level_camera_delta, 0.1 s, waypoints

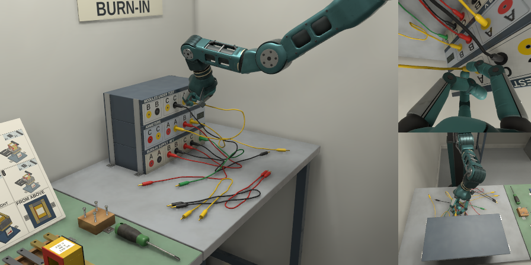R -19 379 1386, -25 75 61, -81 -51 29, 19, tips 0 30 106, 11 6 150, -10 6 150. Base. Camera 1441, 0 34 94, 100 1 0

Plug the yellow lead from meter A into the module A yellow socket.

R498500501500500500501t500500501i479488484m521488484 B500500500
